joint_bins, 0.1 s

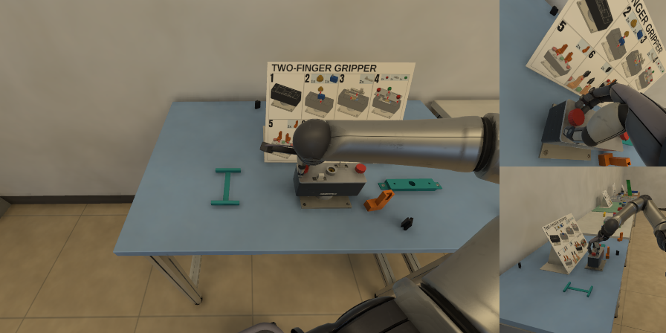R joints 168 60 13 131 -106 -74 102, 422 -283 114, 0 1 -100, 70 -72 -1, 31, tips 12 17 105, 20 61 105, 5 61 105, -9 34 55. Torso joints 719. Base. Head -20 49. Camera 123 -28 539, 62 -23 -75, -34 -94 0

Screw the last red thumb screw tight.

129 158 136 130 118 121 93 100 128 128 128 128 128 128 128 128 128 128 128 128 128 128 128 128 128 128
